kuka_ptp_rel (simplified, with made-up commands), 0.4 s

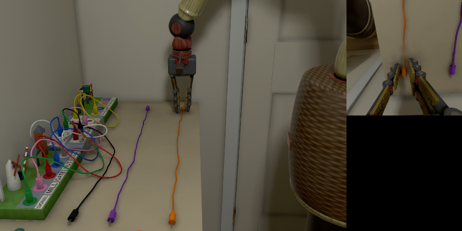R joints 21 16 58 75 -9 29 70, 538 -222 24, 1 -9 -100, 99 12 -1, 21. Torso joints 245. Base. Camera 342 902 433, 19 -91 -36, -98 -20 -1

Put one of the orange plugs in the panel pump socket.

PTP_REL {A1 0.02, A2 0.36, A3 0.04, A4 -0.20, A5 0.11, A6 -0.18, A7 -0.10}
GRIP(0.4)
